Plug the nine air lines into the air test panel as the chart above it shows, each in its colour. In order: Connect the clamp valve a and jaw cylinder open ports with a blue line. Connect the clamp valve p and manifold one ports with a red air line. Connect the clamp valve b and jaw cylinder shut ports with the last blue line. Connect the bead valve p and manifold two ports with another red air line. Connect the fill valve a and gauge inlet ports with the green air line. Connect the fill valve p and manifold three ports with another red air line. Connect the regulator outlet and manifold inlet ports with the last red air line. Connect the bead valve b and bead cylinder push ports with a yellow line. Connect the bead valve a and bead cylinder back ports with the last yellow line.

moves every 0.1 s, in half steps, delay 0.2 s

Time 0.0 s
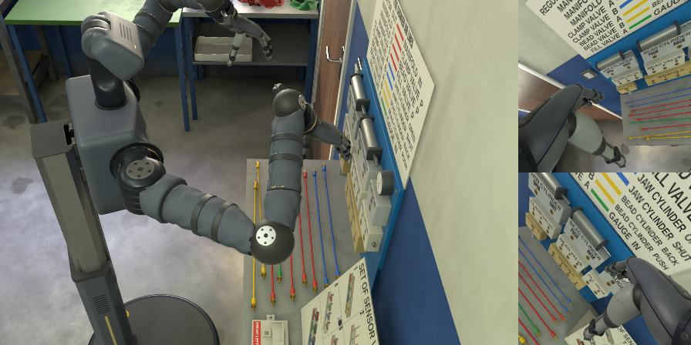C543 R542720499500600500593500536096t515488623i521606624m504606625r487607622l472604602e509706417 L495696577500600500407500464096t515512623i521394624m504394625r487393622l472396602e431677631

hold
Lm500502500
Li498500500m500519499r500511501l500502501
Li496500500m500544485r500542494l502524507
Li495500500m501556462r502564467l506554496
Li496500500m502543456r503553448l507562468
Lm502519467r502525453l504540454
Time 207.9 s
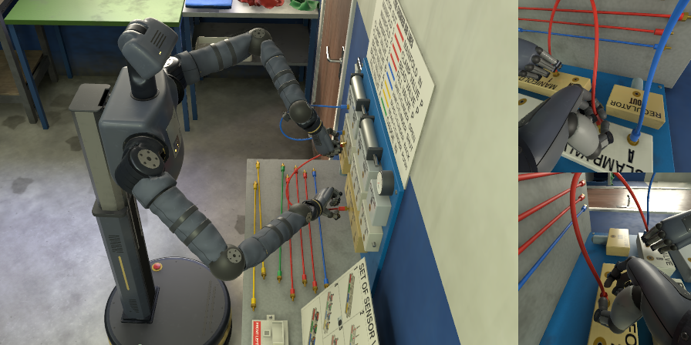C543 R570816543581558512498483598009t517530606i518564608m506544574r490540566l479539559e483774455 L572788593580536547502419559000t518463607i518444608m506457574r490460566l479461559e501723648

Li500500499
Ri500495500 Lm499499501
Rt500499500i500499499
Rt501502498i501495497m500500499r500500499l500500499 Li499500499
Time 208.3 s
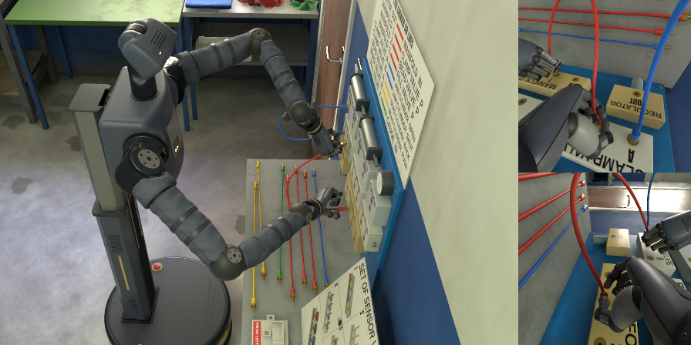C543 R570816543581558512498483598003t517534607i518560608m506544574r490540566l479539559e483774455 L572788593580536547502419559000t518463607i519444608m506457574r490460566l479461559e501723648

Rt501509494i502489493m500500497r500500497l500500497
Rt502518489i503483489l501500497
Rt502515492i503487493m500500497r500500497
Rt501513494i502489495m500500497r499500497l501501498 Lm500501501
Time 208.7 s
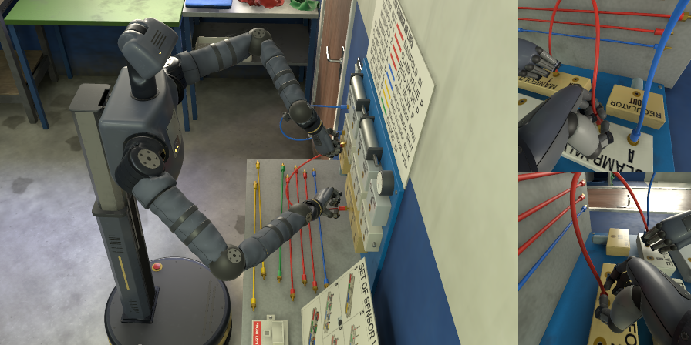C543 R570816543581558512498483598000t518537604i519554605m506543572r491541564l479539558e483774455 L572788593580536547502419559000t518463607i518443608m506456574r490460566l479461559e501723648

Rt501512494m500500497l500500498
R504500500m500500497r500500497l500500498
R512500498t501510495i502491496m500500497r500501497l500500498
R516500498t500507497i501493498m500500497l500501498
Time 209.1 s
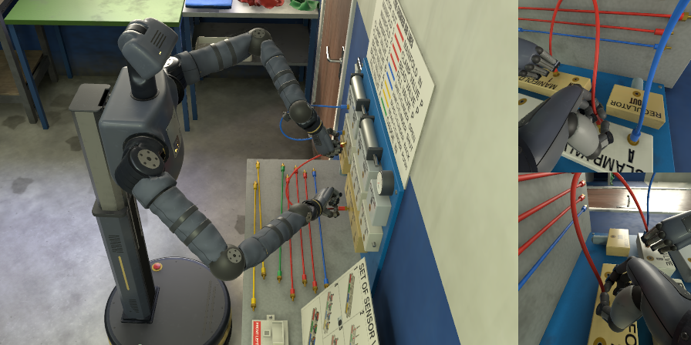C543 R570816543581558512498483598000t518538605i519554606m506543568r490540561l479540555e483774455 L572788593580536547502419559000t518463607i519443607m506457575r490460566l479461559e501723648

R521500496t500505498i501495499m500500497r500501497l500501498
R526498496t500503499i500497499l500501498 Lm500500499
R528500495t500502500i500498500m500501498r500501498
R531500494t499502500i500499500m500501500r500501500l500501500
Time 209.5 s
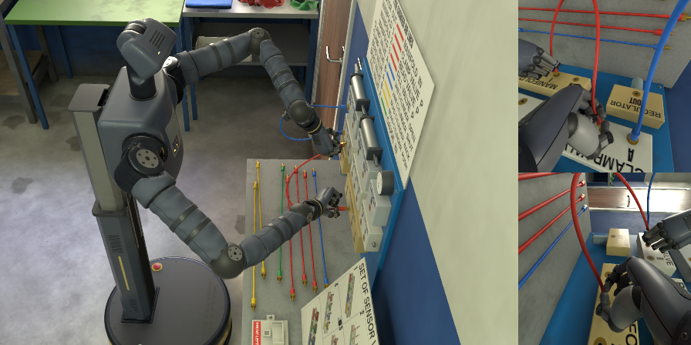C543 R571816543580558512497483598000t518537605i520553606m506544565r490541558l478541553e485772455 L571787593581536547502419559000t518463607i518443608m506457575r490460566l479461559e501723648

R528500495m500501501r500501501l500500501
R527500494t499504500i500497500
Rt499505500i500495500r499500500l501500500
Rt499507499i501493499m500500499
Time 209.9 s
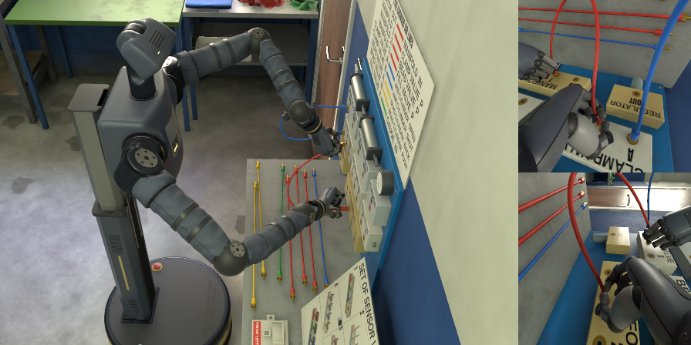C543 R573816543580558513497483598000t519538604i519554605m506545564r490542557l478541552e486770456 L571787593581536547502419559000t518463607i519444608m506457574r490460566l479461559e501723648

Rr500501498l500501499 Lm500500501
hold
Rl500500499 Li499500501
Rm500500499
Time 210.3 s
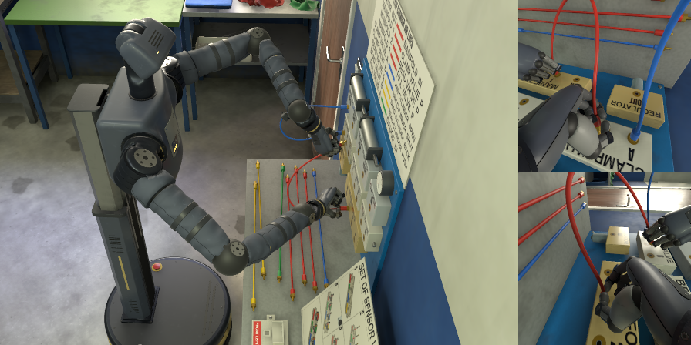C543 R573816543580558513497482598000t519537604i520554605m506545564r490543557l478542552e486770456 L571787593581536547502419559000t518463607i519444607m506457573r490460566l479461559e501723648

Ri500494499 Lm500500502
Rt499506499
hold
Ri501495499
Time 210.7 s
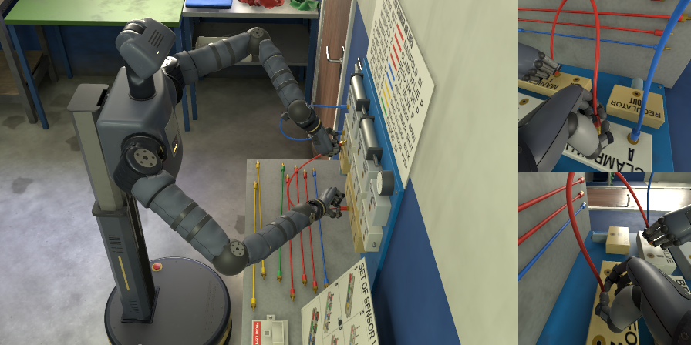C543 R573816543580558513497482598000t519537604i519553605m506545563r490543556l478542551e486770456 L571787593581536547502419559000t518463607i518444608m507457574r490460566l479461559e501723648

hold
Lm499499501
hold
Ri500494499 Li500500499
Rt499507499
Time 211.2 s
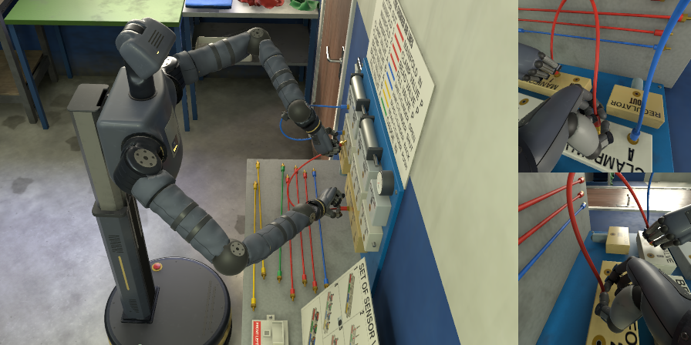C543 R573816543580558513497482598000t519538604i520554605m506545563r490543556l478542551e486770456 L571787593581536547502419559000t518463607i518443608m506457574r490460566l479461559e501723648

hold
Ri501494499
hold
Lm500500502
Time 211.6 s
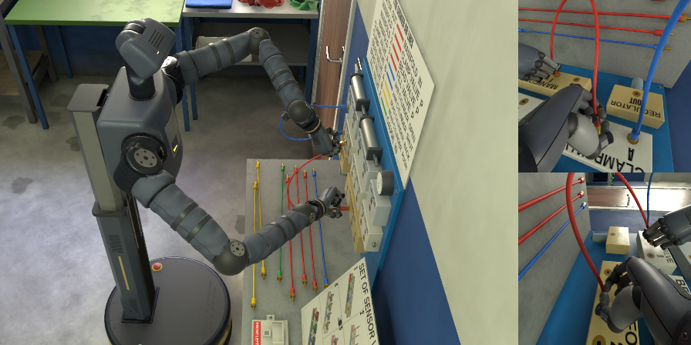C543 R573816543580558513497482598000t519538604i519554605m506545563r490543556l478542551e486770456 L571787593581536547501419559000t518463607i519443608m506456574r490460566l479461559e501723648

hold
hold
R517502496 L508508501
R509502499 L506514502
R502502501t499506498 L505518504
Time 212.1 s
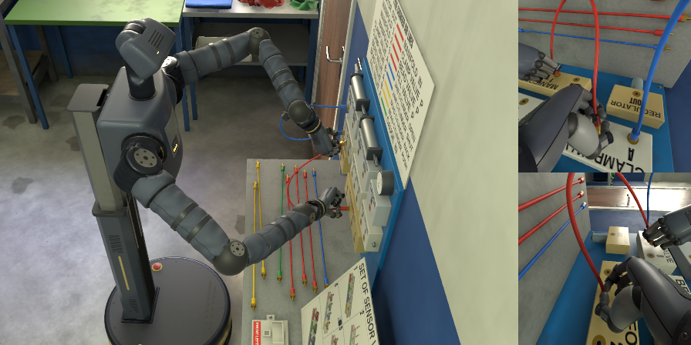C543 R573816543580558512497483598000t519538604i520554605m506545563r490543556l478542551e486770455 L571787593581536547501419559000t518463607i519443608m506456574r490460566l478461559e501723648

R497502501t499504499i500496499 L504518506
Rt499502500i500498500 L504516506
Rm500500501r499499501l501500501 L504514506
Rt499501500i500499500m500500503r500499502l501499502
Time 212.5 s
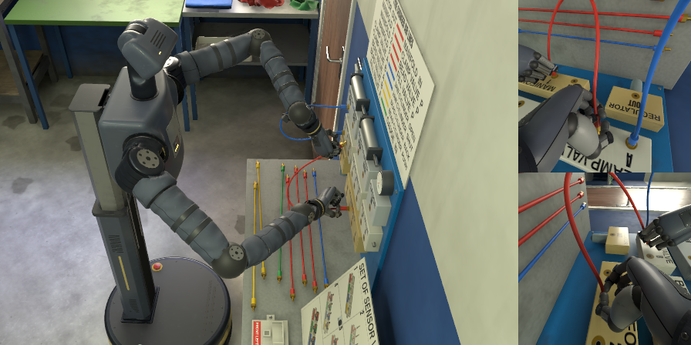C543 R572816543581558512498483598000t518538605i519553607m506545563r490543556l478542551e485772455 L571790594581536547502419559000t518463607i519443608m506457574r490460566l479461559e501725649

Rm500499504r500499504l501499503 Lm500500501
Rm500499505r500499504l500499503 Li499501500
Rt499500500m500500504r500499504l500499503
Ri500500501m500500504r500499503l500499503
